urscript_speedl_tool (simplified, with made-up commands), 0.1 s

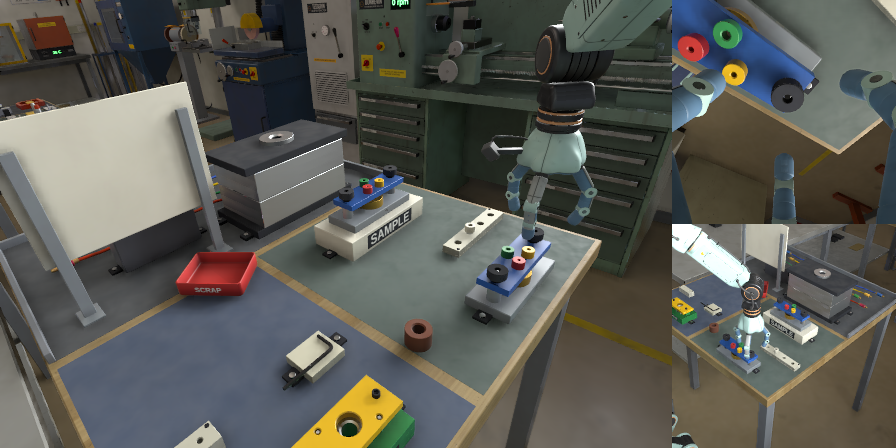R 310 347 571, 0 100 -1, 63 1 77, 92, tips 0 -55 147, 47 27 148, -46 27 147. Base. Camera 1303, -4 51 86, 100 8 0

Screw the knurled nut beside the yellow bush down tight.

speedl(in_tool([-0.061, -0.068, -0.188, 0.00, 0.00, 0.00]), a=5)
rq_move(0)
set_thumb([0.000, -0.024, 0.003])
set_index([0.023, 0.013, 0.000])
set_middle([-0.028, 0.011, -0.001])
set_base([0.000, 0.000, 0.00])
